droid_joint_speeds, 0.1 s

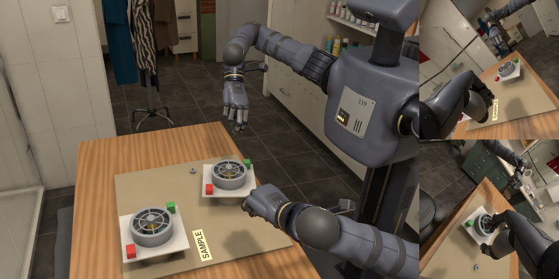R joints 121 73 -110 130 112 -54 -31, 401 -188 201, 18 -2 -98, 17 99 1, 34, tips 15 22 124, 24 71 125, 7 71 125, -10 40 66, -21 39 60. L joints 48 51 -33 97 118 -74 -54, 507 172 178, 4 -46 -89, -7 89 -46, 0, tips 21 -44 80, 18 -47 124, 6 -44 74, -10 -40 66, -22 -39 60. Torso joints 646. Base. Camera 837 703 757, -31 -79 -52, -93 37 -2

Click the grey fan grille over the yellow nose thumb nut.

done
